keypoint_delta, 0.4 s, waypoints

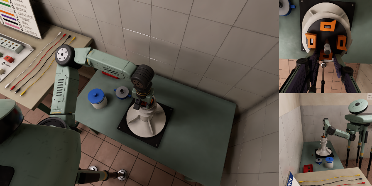R -2 715 319, 0 100 0, 93 0 -37, 33. Base. Camera 1029, -3 88 47, 100 3 0

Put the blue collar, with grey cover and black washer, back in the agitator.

R486466504500500498501500501 B500500500
